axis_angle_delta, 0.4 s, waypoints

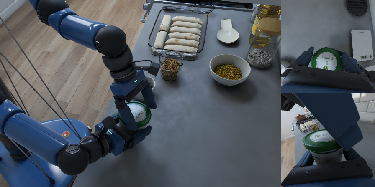R 660 -175 89, 48 84 -26, 87 -50 0, 82. L 683 -187 149, 40 -25 -88, -30 -94 13, 92. Camera 808 -623 724, -19 65 -73, 97 25 -3

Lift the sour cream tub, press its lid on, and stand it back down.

right position: -0.1 0.0 -1.3; rotation: 0.56 -0.83 0.01 5.1; gripper: 7.2
left position: 0.6 2.0 2.5; rotation: -0.05 -1.00 -0.08 1.0; gripper: 9.4
